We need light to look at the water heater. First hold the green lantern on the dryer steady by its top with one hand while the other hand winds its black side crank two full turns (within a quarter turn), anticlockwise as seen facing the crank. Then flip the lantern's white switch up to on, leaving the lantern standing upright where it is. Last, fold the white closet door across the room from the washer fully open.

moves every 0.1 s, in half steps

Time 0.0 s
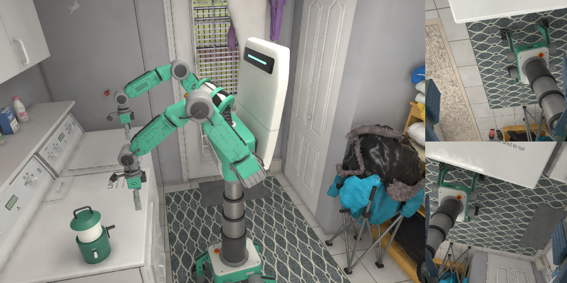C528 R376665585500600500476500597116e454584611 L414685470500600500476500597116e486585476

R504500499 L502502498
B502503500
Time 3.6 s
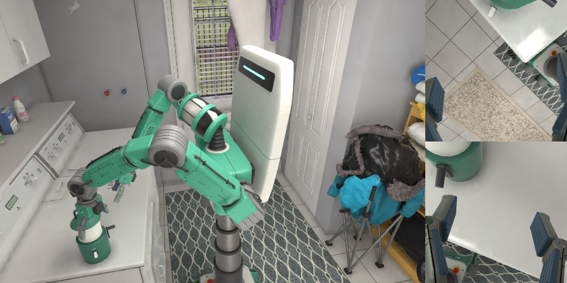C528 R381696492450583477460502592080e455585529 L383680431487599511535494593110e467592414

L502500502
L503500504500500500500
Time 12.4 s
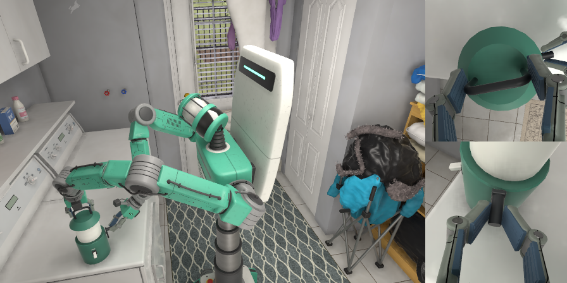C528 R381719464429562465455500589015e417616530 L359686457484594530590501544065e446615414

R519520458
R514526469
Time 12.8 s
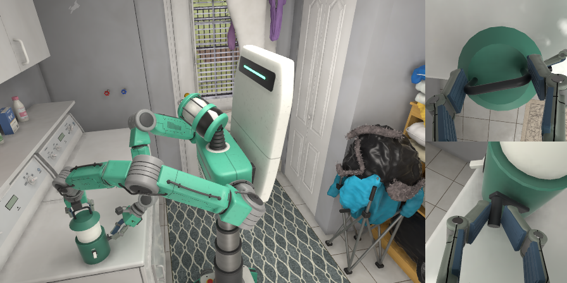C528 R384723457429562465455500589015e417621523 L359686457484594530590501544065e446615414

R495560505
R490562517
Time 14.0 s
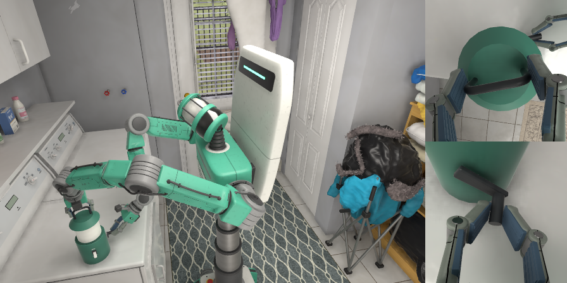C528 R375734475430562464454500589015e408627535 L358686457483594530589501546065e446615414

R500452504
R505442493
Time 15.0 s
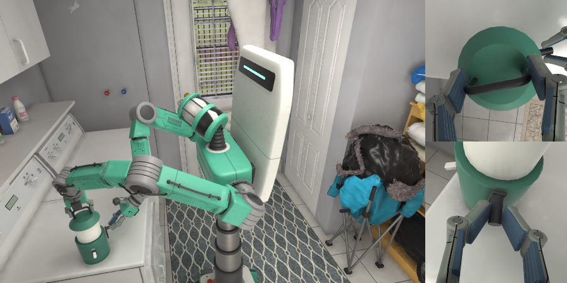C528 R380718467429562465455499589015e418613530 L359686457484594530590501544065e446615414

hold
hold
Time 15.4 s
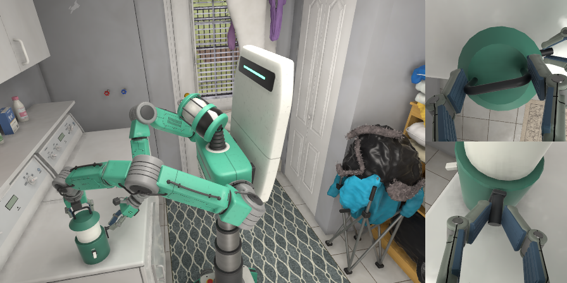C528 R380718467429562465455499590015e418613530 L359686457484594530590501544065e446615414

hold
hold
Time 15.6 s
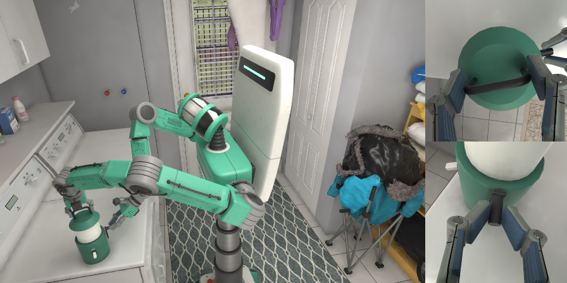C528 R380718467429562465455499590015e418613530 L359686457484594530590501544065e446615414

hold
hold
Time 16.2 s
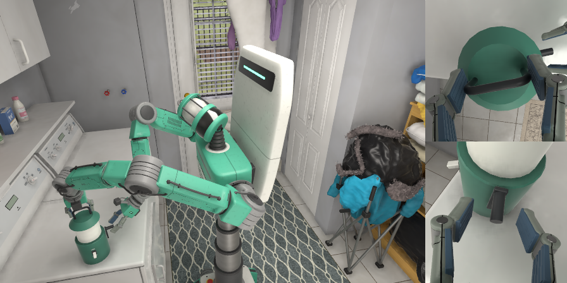C528 R382718467430562465455500589050e418613530 L359686457484594530590501544065e446615414

R552508506500502500508e503500494
R560522485500504500500e506514467
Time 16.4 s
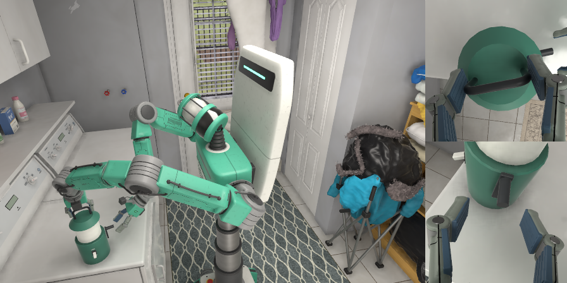C528 R387719468429562466456500590058e419613530 L359686457484594530590501544065e446615414

R552538454500508500505e507536440
R531546425500510500500e491566442
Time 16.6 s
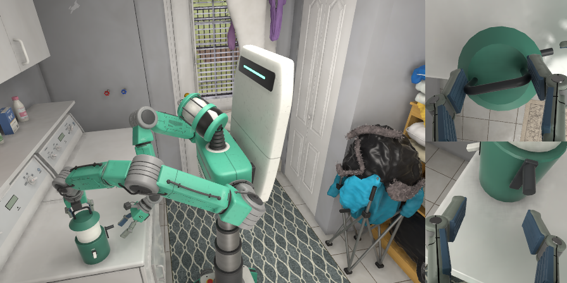C528 R392723462428562468459500591063e419617523 L359686457484594530590501544065e446615414

R517552409500510500504e469600460
R507552408500510500500e464616469
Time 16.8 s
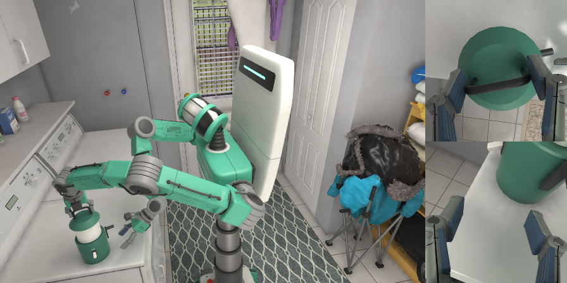C528 R394728452427562471463500593067e417627518 L359686457484594530590501544065e446615414

R493550412500510500503e466622478
R472544416498508500500e471622488
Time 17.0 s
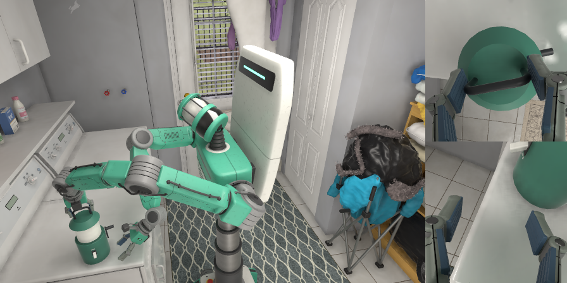C528 R392733442426562474466499594070e413639515 L359686457484594530590501544065e446615414

R447538427498504500500e481604494
R427526443500502502500e495568489
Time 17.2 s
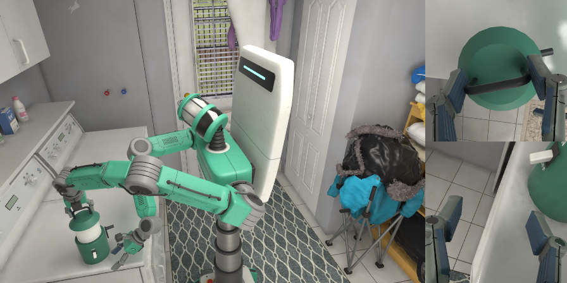C528 R386737435426562475468500595070e411651514 L359686457484594531590501544065e446615414

R423516456e501540492
R433510468
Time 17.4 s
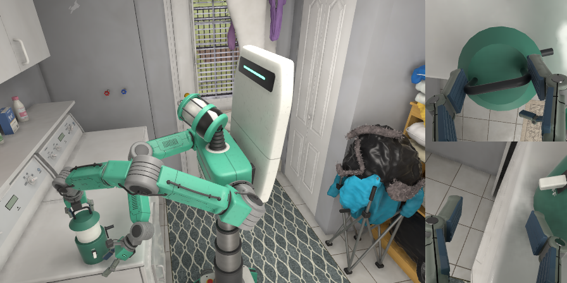C528 R378738431425562476469499595070e412656513 L359686457484594531590501544065e446615414

R452500480
R479484491
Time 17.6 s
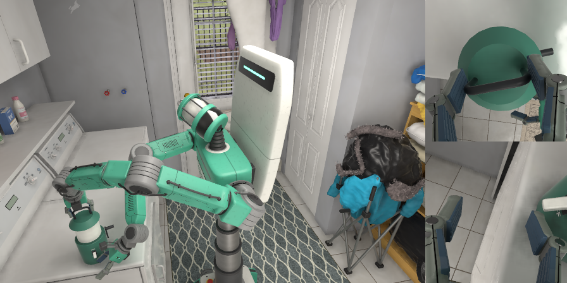C528 R374738429425562476468499595070e412658512 L359686457484594531590501544065e446615414

R494472499
R500470502
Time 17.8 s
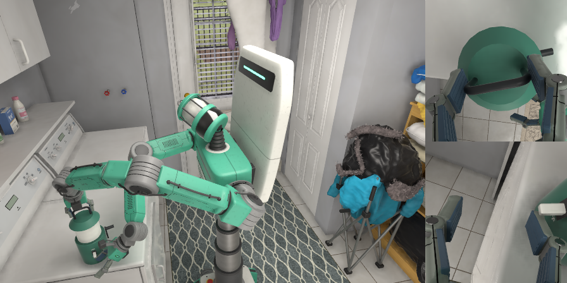C528 R375735428426562475468500595070e412656512 L359686457484594531590501544065e446615414

R498474502
R496478501
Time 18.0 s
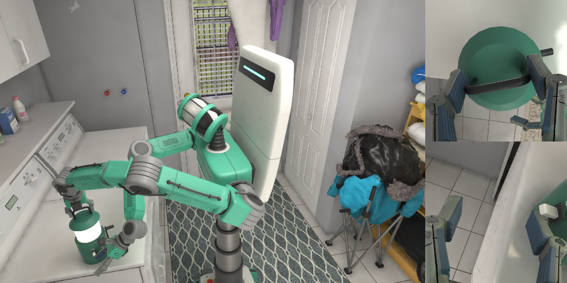C528 R375732428426562475468500595070e412654513 L359686457484594531590501544065e446615414

R498486502
hold
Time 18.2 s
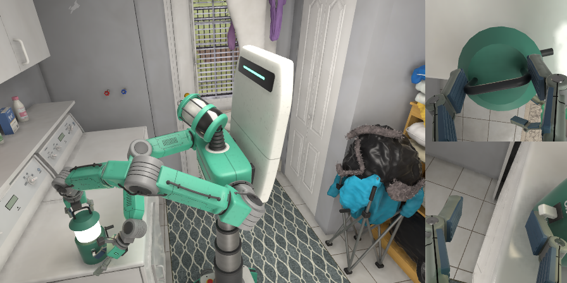C528 R374732428426562475468501595070e412653513 L358686457484594531590501544065e446615414

R498490502
hold
hold
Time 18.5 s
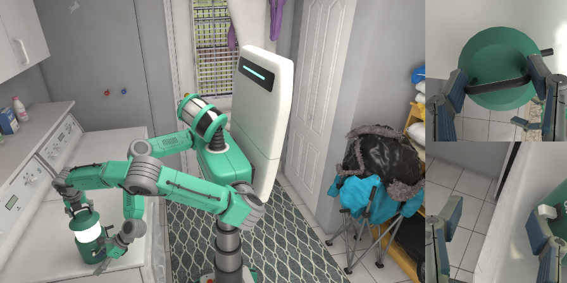C528 R374732428426562474468501595070e411653514 L358686457484594531590501544065e446615414

R525492509 L504508500500498498533
R552494519 L504502500
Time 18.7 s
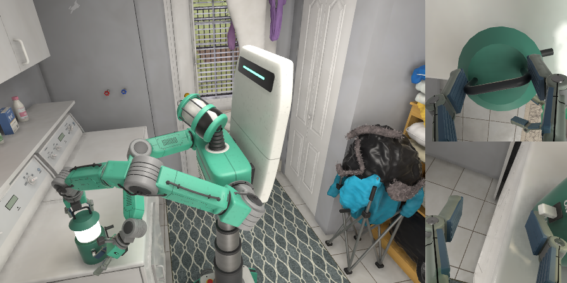C528 R376731429426562474468501595070e412652514 L358686457484594531590501544065e446615414

R569496547502504502500
R566502573502508500500 L504496500
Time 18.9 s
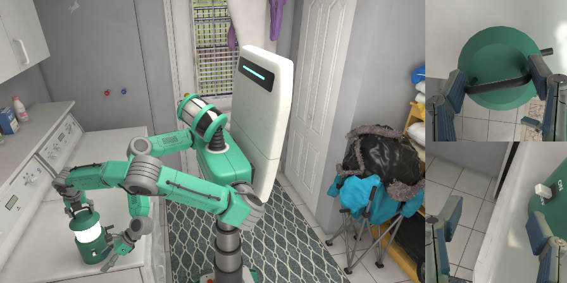C528 R383730433425562475469501595070e411649515 L359686456484594531590501544075e446615414

R549498591502510500500e481474540 L502476498
R536496601502512500497 L509450495
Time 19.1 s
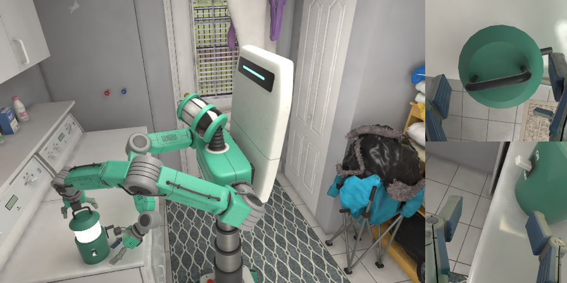C528 R388730442424561478472500596070e410646518 L359684456485594531590500545099e446614414

R529496606500514500500 L525432493498494500500
R525496608500514500500 L548428490496488498500
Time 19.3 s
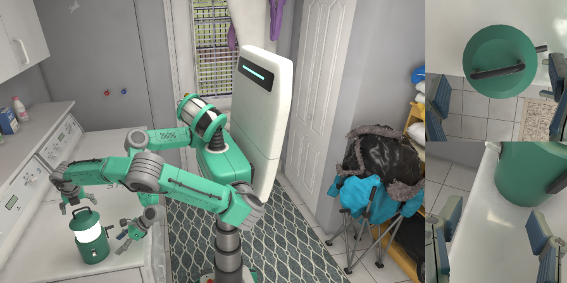C528 R391729452423561481476500597070e408643524 L360677455484594530589500546099e449610413

R515494609502514500500 L574444491495482495500
R503494609502516500496e480480562 L594468493495476495500
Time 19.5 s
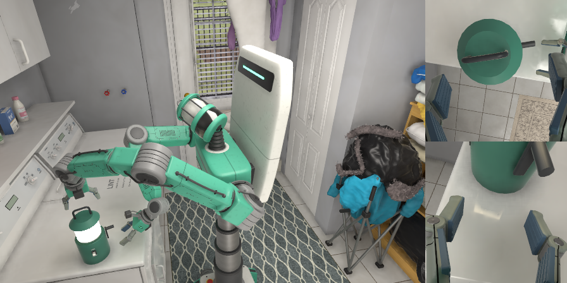C528 R392728464422561484480500598067e406640529 L367671454483595528586500552099e456602412

R491494608502516498500e479484572 L601482496493472493500
R481494606502516498500 L601484496493470493500
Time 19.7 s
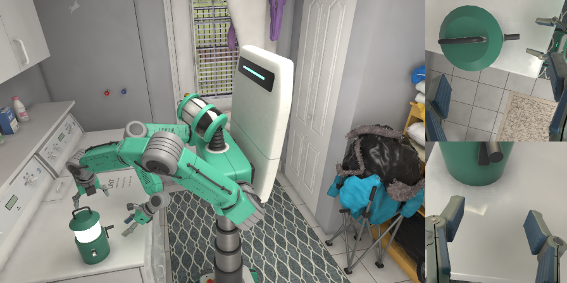C528 R391727475422561489486500599066e403639536 L378669453482596524580500560098e465594412

R471496605500516500500 L601484496493470493500
R463496602500516500500 L599486496493470493500
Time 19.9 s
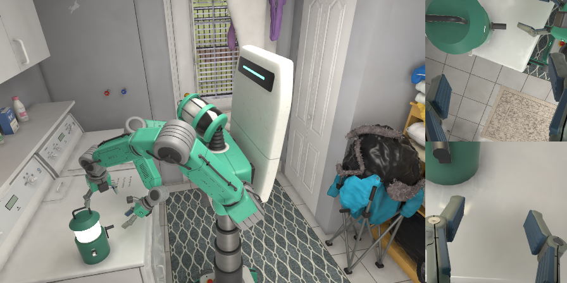C528 R388726485421561493491500600066e402636544 L388667453482596519573500569098e474586414

R458494598500516500500 L585488496493476493500
R452492595502516500497e495482586 L567490496495482493500
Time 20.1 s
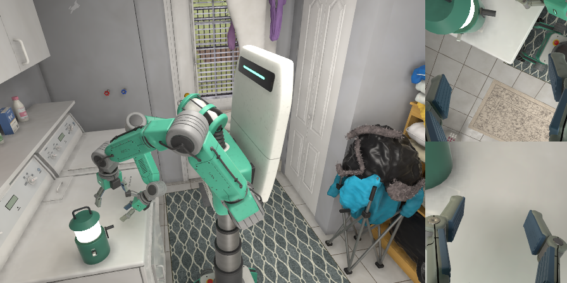C528 R384725496421561497497500600066e401634553 L398665452482597515566500576099e482581417

R448492592502514500500e499486589 L538496499497490496500
R445494590500514500496e505484587
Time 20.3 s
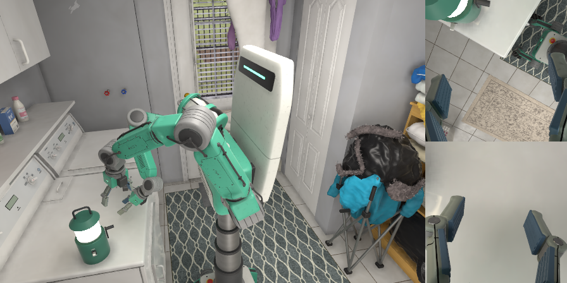C528 R378724506421561502502500600066e401633562 L402664452482598513562500578098e486579418

R443494586500514500500e510482582
R443492586500514500500e512486580 L500502498500500498500
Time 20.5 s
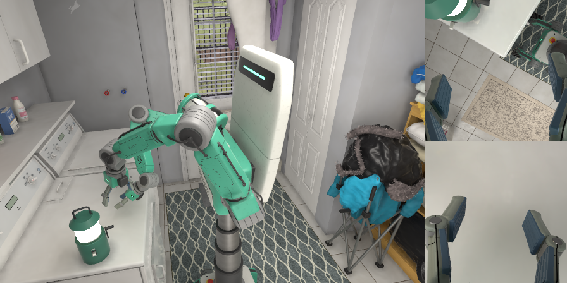C528 R372723515422562505507500600062e402632571 L402664452483598513562500578098e486580418

R443488586500514500500e516486579
R445490586500514500500e519490575 L504502499
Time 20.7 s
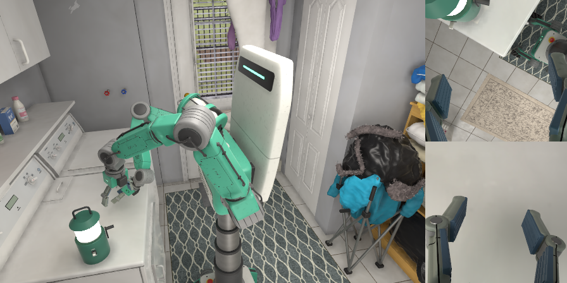C528 R365722524422562509512500599062e403630579 L402664452483598513562500579098e486580418

R445492586502514500500e520492569
R445492584502514500500e520494563
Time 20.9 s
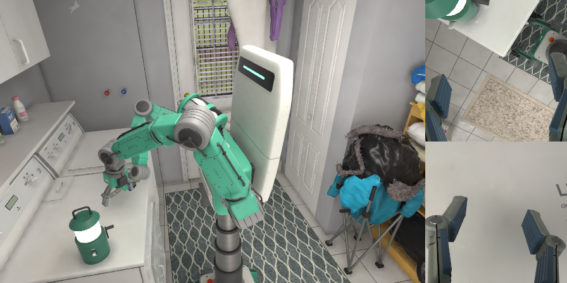C528 R359721533423562513517500599062e405630587 L402664452483598513562500579099e486580418

R453492571500512500497
R465494554500510500500
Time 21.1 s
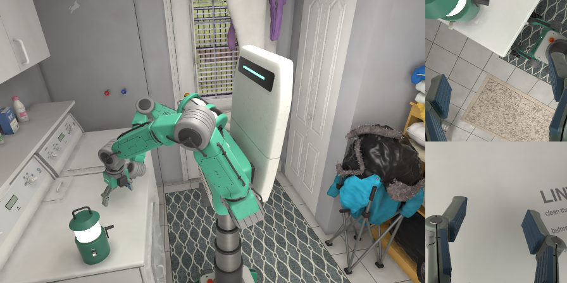C528 R354720542423562517521500598062e407629593 L402665452484598513562500579098e486580418

R482496530502506502497
R497498510502502502497
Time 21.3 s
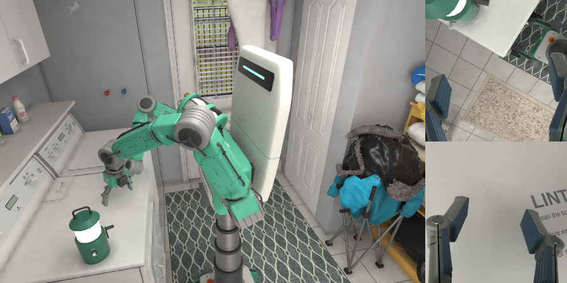C528 R351720546424562519524500597059e408629595 L402664452483598513562500579099e486580418

hold
R504500497500500500500
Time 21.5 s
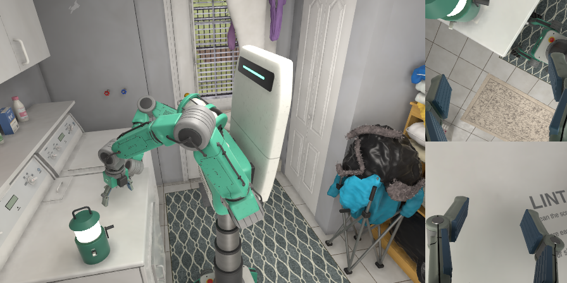C528 R351720546423561519524500597059e408629595 L402664452483598513562500579099e486580418

hold
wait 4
R502500496 L502502496
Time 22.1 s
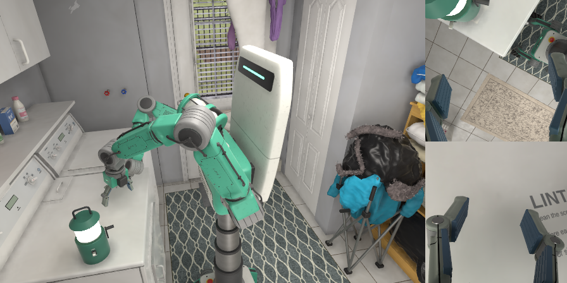C528 R351720546424562519524500597059e408629595 L402664452483598513562500579099e486580418

hold
R502500496
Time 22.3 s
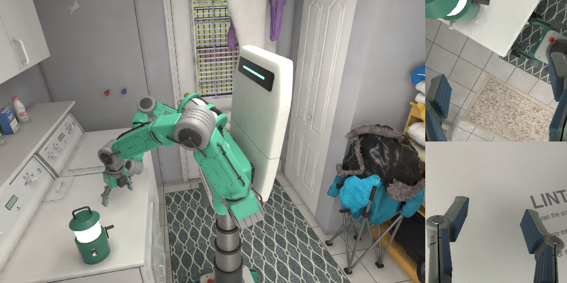C528 R351720545423562519524500597059e408629595 L402665452483598513562500579099e486580418

hold
hold
hold
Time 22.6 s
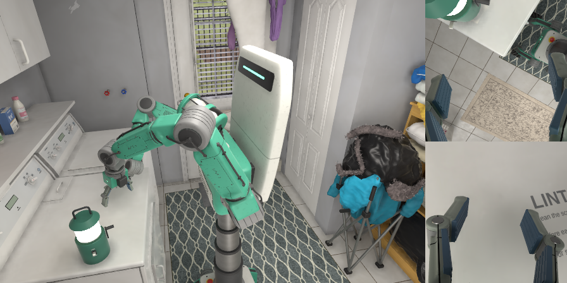C528 R351720545424562519524500597059e408629595 L402665452483598513562500579099e486580418

B493498495
B482494487
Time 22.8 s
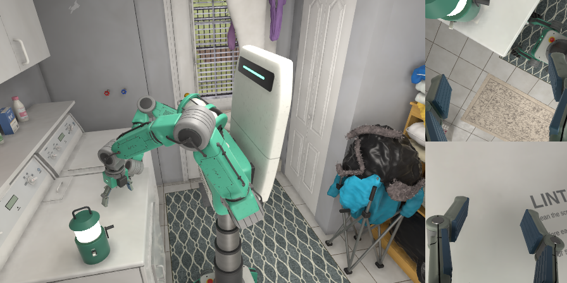C528 R352720546424562519524500597059e409629596 L402665452484598513562500578099e486580419

B468490479
B457487471
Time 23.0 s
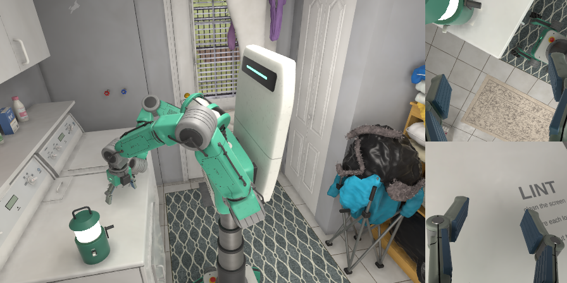C528 R358720553424562522527499596059e418629602 L406665458484598514565499576099e490580423

B448484464
B442483460
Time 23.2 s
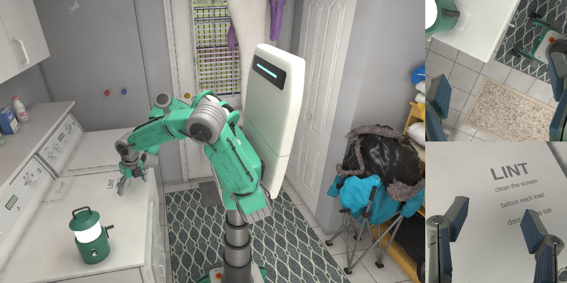C528 R372719567425562526532500595059e433629613 L415664470485598515568500573099e496580430

B439483458
B439483458
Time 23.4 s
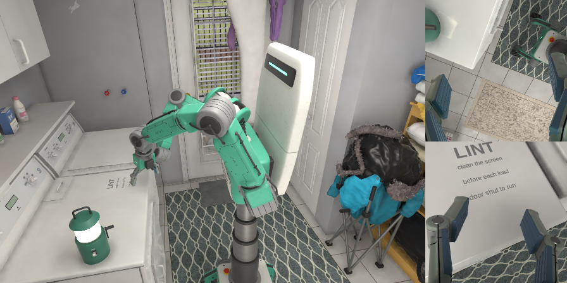C528 R388720584427562530538500593059e452629624 L425664484486598515573500569099e503580438

B443484460
B450486465
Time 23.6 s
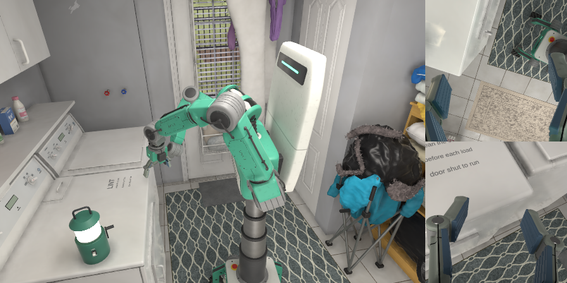C528 R405720598429562534543500590059e470629634 L436664496486598516577500564099e510580445

B460489472
B472492480
